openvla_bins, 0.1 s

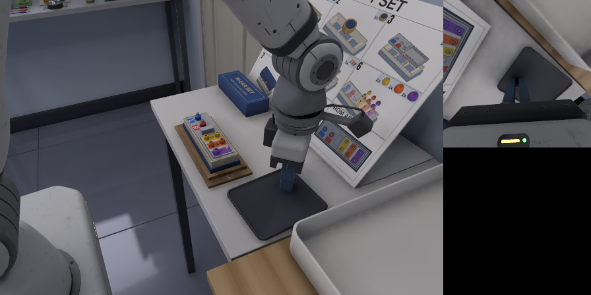R 114 57 555, 2 77 64, -36 60 -71, 8. Camera 417, -2 -77 -64

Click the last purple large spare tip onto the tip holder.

128 128 128 128 128 128 9
